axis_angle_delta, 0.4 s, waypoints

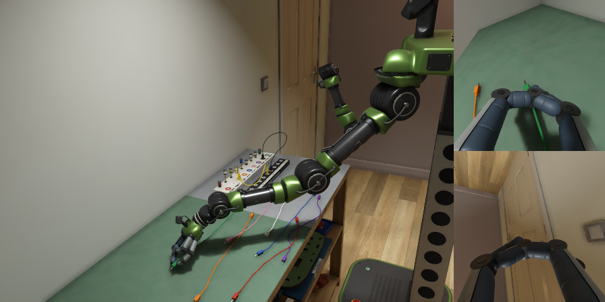R 538 -506 1143, 57 -63 -53, 78 62 9, 0, tips 0 -17 145, 12 -21 97, -12 20 147. L 632 804 842, 5 86 -50, 90 -26 -34, 0, tips 0 9 146, 12 21 98, -12 -11 144. Base. Camera -52 1500 1624, 50 -78 -39, -85 -51 -7

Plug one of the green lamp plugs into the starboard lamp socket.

right position: 0.0 0.0 0.0; rotation: 0.98 0.13 0.15 0.1; thumb: 0.0 0.0 0.0; index: 0.0 0.0 0.0; middle: 0.0 0.0 -0.1
left position: 0.3 -2.9 15.2; rotation: 0.96 -0.14 -0.26 18.3; thumb: 0.0 -1.1 -0.4; index: 0.0 0.0 0.0; middle: 0.0 1.6 -0.7
